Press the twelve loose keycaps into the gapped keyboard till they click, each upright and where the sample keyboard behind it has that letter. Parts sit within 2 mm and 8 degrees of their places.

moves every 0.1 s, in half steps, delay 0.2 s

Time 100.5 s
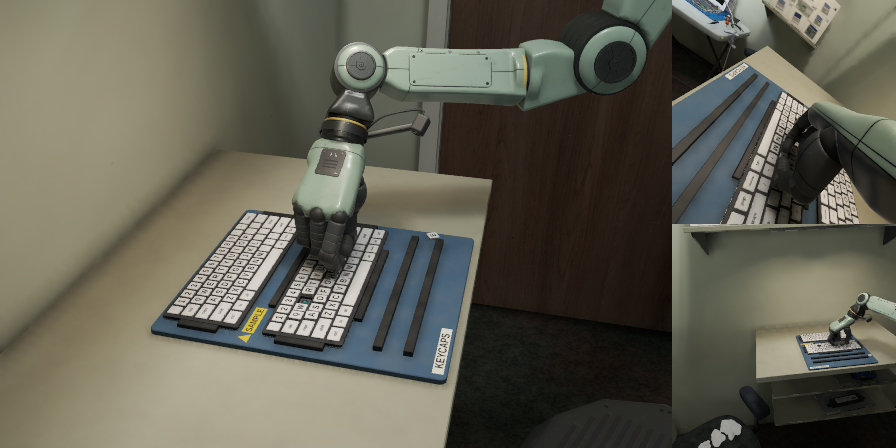C528 R503629462500600500464500407003t522540629i524569631m508554576r487552567e594567499

Rt500498500i500502500
Rt500497500i499504500m500499503r500499503
Rt500499500m500498508r500498506
Rt500501500m500498509r500499506
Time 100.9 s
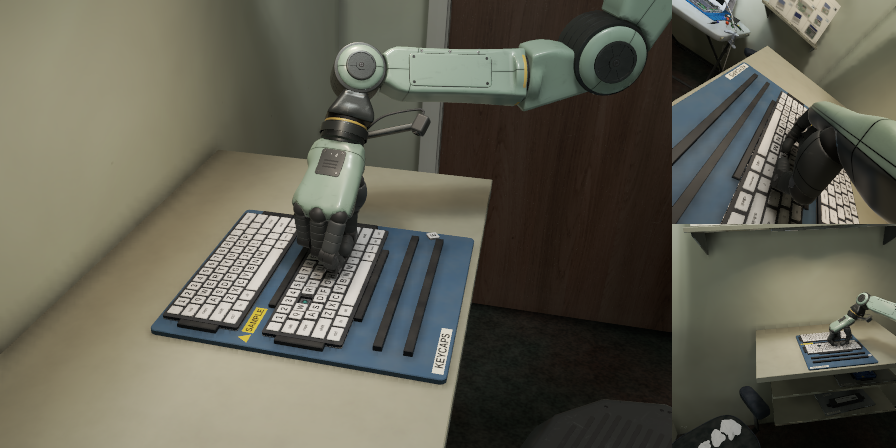C528 R503629462500600500464500407005t522538629i525570631m508554576r487552567e594567499

Rm500499508r500499507
Rm500500506r500499506
Rt500501499m500500503r500498505
Rm500501502
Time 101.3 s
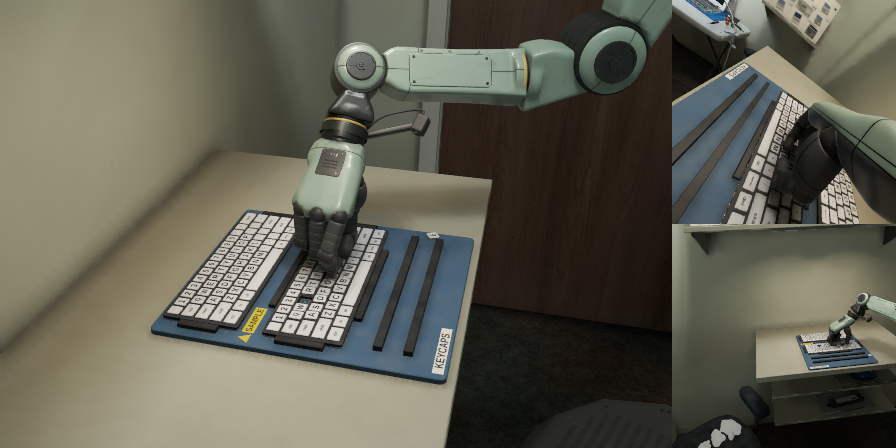C528 R503629462500600500464500407005t522539629i524573631m508552586r487550575e594567499

Rm500501502
R500500500r500500501
R500494500m500500501
R505488503500506500500t500497500i500503499
R516484511500518500500t500496500i500504499
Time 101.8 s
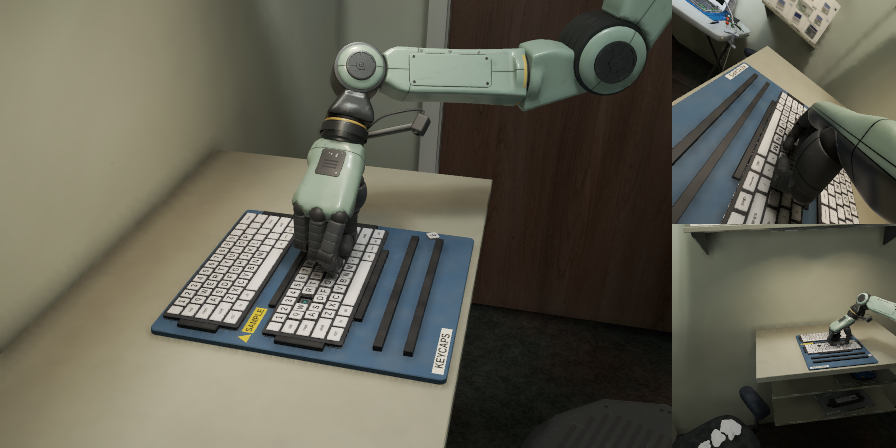C528 R503629462500600500464500407004t522540628i524574631m508552589r487548579e594567499

R530486521500530500500
R546494529500546500500
R556500536500556500500
R564502540500564500500
